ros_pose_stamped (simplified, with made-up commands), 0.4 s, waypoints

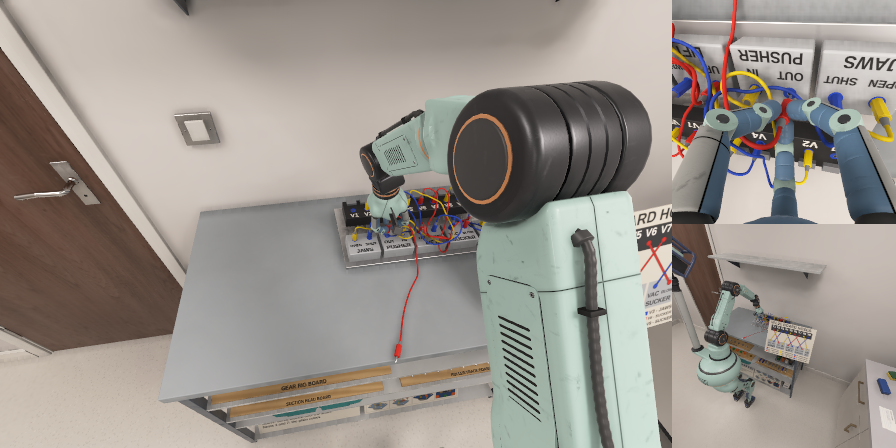R 556 8 951, 14 -20 -97, 47 87 -12, 8, tips 0 -11 147, 10 6 146, -11 7 146. Base. Camera 53 202 1523, 67 -7 -74, -10 -99 0
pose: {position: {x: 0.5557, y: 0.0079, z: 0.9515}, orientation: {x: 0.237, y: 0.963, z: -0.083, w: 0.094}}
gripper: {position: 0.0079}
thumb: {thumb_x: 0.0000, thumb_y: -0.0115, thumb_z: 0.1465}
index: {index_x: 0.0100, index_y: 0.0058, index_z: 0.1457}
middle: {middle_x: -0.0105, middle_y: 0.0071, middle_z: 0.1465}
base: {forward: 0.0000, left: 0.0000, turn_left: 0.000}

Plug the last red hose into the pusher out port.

pose: {position: {x: 0.5574, y: 0.0062, z: 0.9510}, orientation: {x: 0.237, y: 0.963, z: -0.083, w: 0.095}}
gripper: {position: 0.0000}
thumb: {thumb_x: 0.0000, thumb_y: -0.0045, thumb_z: 0.1425}
index: {index_x: 0.0020, index_y: 0.0008, index_z: 0.1407}
middle: {middle_x: -0.0015, middle_y: 0.0011, middle_z: 0.1415}
base: {forward: -0.0001, left: 0.0000, turn_left: 0.000}
